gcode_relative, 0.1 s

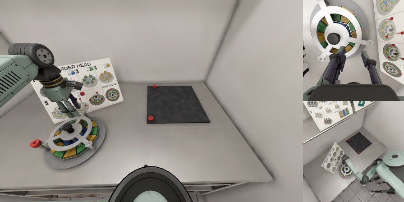R 566 348 155, 1 1 -100, 98 19 1, 45. Base. Camera 239 -2 509, 73 -2 -68, -2 -100 0

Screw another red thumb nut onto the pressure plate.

G91 G1 X16.5 Y-17.2 Z0.2 A-0.2 B0.0 C7.2 S44.6
